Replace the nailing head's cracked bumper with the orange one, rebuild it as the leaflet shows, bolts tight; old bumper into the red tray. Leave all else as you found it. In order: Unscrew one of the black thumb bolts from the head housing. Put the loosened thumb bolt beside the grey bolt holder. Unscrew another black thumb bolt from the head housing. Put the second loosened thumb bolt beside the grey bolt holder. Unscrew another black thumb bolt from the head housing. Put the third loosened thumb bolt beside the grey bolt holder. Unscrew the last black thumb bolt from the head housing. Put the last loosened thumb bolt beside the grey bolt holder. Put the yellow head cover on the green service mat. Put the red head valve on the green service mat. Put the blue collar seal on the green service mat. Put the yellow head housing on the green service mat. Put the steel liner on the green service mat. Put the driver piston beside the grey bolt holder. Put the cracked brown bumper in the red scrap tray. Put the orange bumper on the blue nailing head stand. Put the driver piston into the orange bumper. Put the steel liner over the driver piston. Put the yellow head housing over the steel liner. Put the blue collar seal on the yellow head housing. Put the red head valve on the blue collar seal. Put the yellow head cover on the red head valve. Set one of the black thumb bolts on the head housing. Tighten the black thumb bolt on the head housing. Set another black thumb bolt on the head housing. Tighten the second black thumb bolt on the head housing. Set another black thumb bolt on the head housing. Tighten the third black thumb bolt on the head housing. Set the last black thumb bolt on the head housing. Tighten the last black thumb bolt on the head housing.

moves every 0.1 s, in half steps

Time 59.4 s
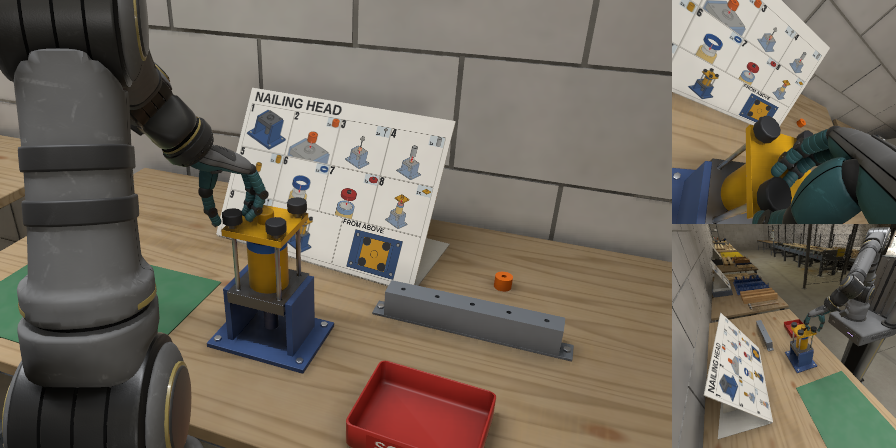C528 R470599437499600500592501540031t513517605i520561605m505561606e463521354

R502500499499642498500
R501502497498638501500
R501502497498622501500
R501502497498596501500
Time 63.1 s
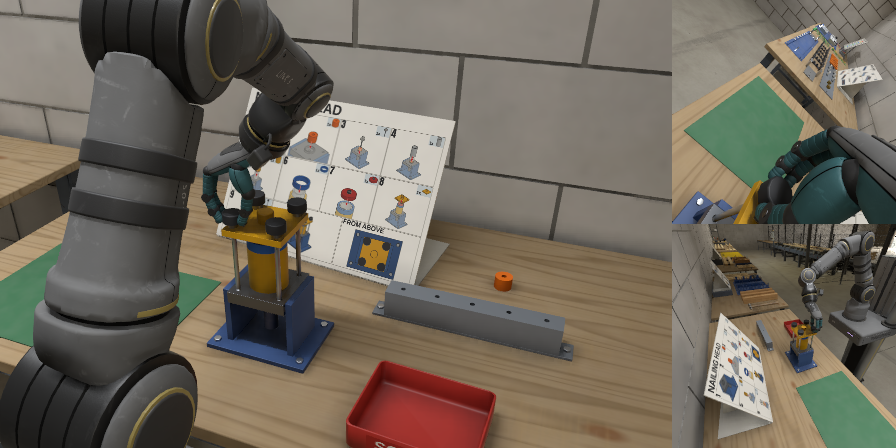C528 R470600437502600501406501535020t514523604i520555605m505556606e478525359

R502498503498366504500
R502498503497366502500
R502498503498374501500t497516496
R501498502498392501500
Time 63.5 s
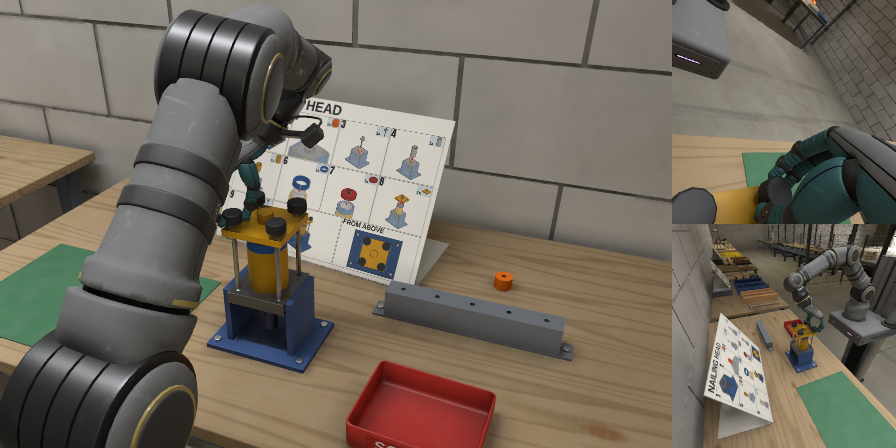C528 R470599437500600501409501458020t514523604i520555605m505556606e483537375

R501498502498422501500
hold
hold
R501498502500496500500
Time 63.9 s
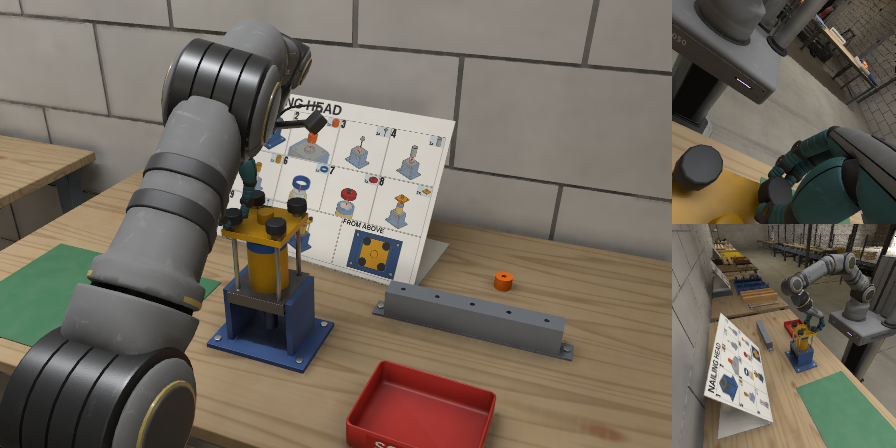C528 R470599437500600501429500430020t514523605i521555605m505556606e481543380

hold
hold
hold
R501500502500500500500
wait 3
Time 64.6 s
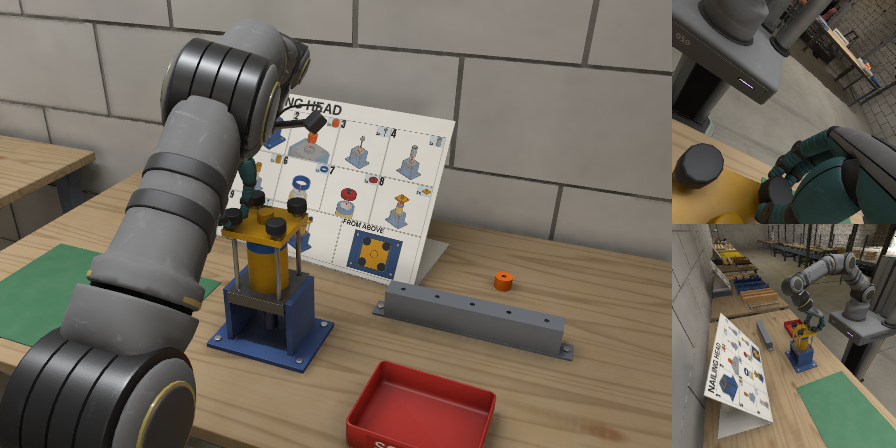C528 R470599437500600501430501429020t513523605i521555605m505556606e481542380

R501498502498514501500t498509498i499495499m500494498
R499498503498534501500t500502500i500499500m500499500
R499498503498572501500t500499500i500501500m500501500
R498498501498608501500t500499500i500502500m500501500
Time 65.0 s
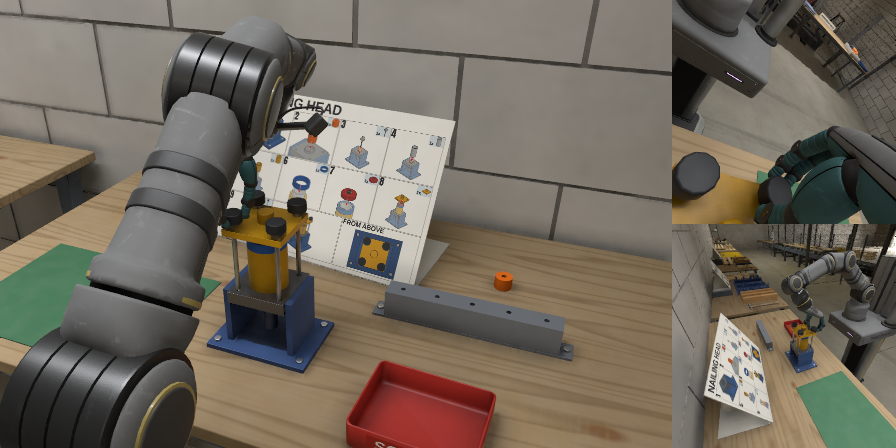C528 R470599437500600501419501442023t513522605i521557606m505558606e482540378

R500498500498632501500t500498500i500502500m500502500
R502498499498640501500t500498500i500502500m500503500
R502498499499642503500t501496500i499504500m500504500
R502498499499644503500t500496499i499503499m500502499
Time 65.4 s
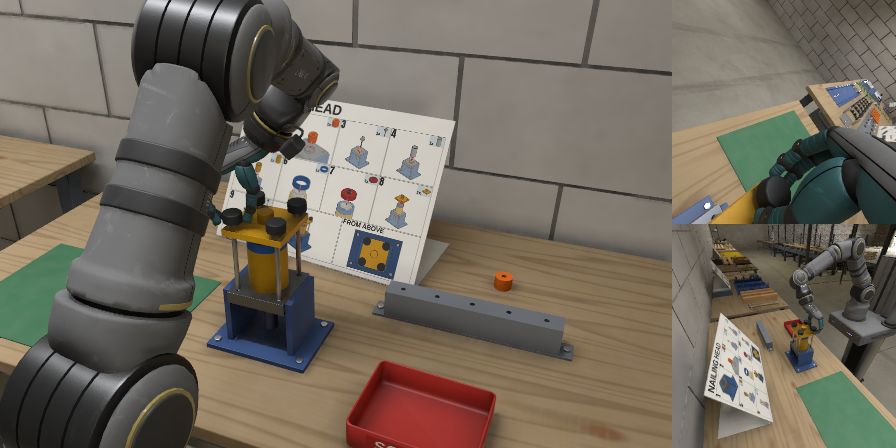C528 R470600437501600500400501507027t513519605i521559606m505560606e481528363

R502498499501644502500t500498499
R502498499501640502500
R503498501501626502500t500501500
R503498501501612502500
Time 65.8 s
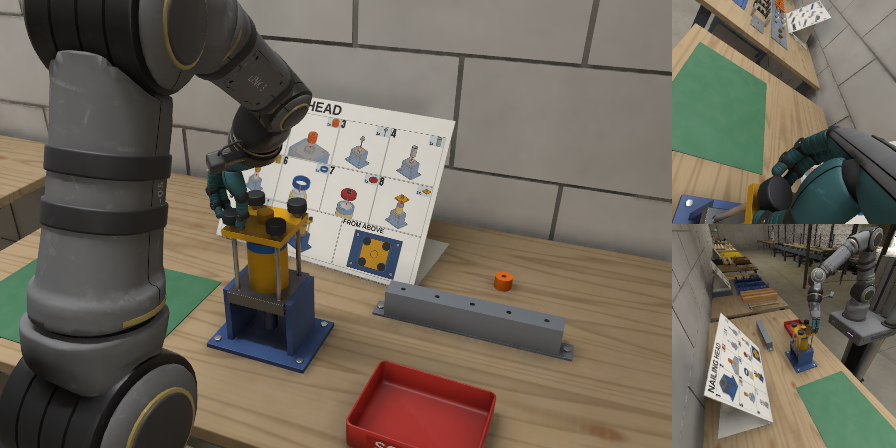C528 R470600437500600500446501584032t513517604i520561605m505561605e472519347

R503498501500598500500i500500501
R501498502500588500500
R499498503502578499500
R499498503502572499500
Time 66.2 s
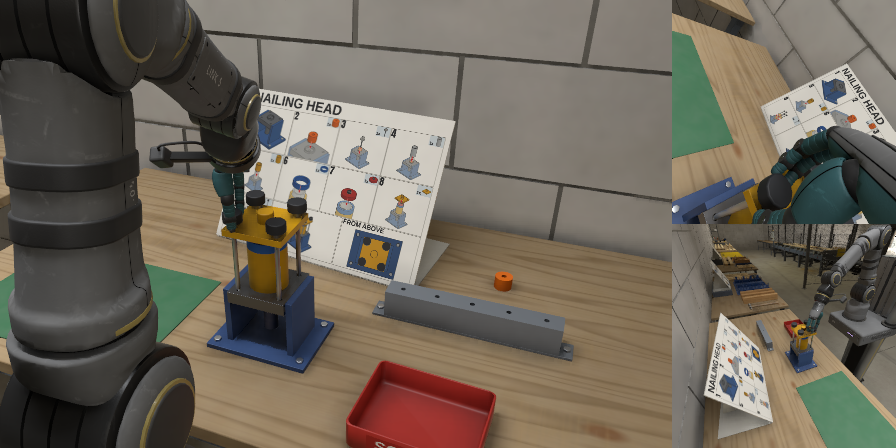C528 R470600437500600499498501600031t513518604i520562606m505561605e467518341

R498498501500572500500
R501498502500580500500
R504498502502590499500
R505496504503600498500
